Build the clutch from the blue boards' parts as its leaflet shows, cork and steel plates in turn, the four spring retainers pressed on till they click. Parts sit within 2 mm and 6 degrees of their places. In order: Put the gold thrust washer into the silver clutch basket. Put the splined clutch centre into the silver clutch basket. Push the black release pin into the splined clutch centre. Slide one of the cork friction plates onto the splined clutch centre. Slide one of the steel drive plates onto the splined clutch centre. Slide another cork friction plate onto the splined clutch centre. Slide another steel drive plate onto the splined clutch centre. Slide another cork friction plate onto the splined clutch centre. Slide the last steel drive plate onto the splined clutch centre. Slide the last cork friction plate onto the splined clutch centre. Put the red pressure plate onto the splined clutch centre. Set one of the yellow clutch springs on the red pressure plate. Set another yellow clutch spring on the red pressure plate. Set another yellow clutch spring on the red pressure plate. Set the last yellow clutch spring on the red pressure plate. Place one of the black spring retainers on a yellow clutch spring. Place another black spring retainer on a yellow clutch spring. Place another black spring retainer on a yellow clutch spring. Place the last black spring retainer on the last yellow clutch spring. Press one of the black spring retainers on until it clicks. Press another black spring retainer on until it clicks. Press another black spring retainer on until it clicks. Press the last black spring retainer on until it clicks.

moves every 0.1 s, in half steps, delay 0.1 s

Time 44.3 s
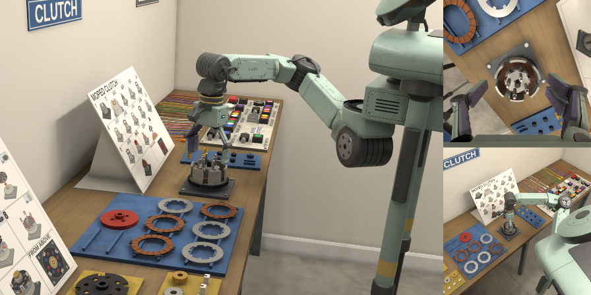C519 R498624601500600500421500561105e565576661

R459500414500470500500
R455522406500470500500
R458534409500470500500
R462544417500470500500
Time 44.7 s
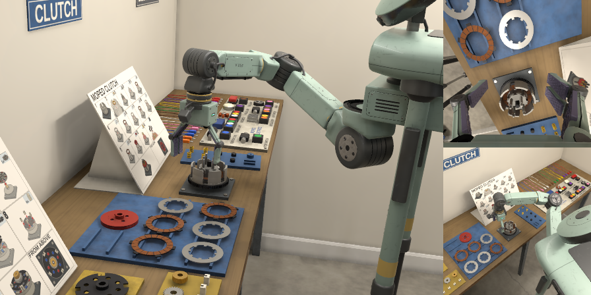C519 R490622584500600500410500543105e548574651

R464550422498472501500
R472546437498476501500
R478540450500480503500
R485530471500488503500
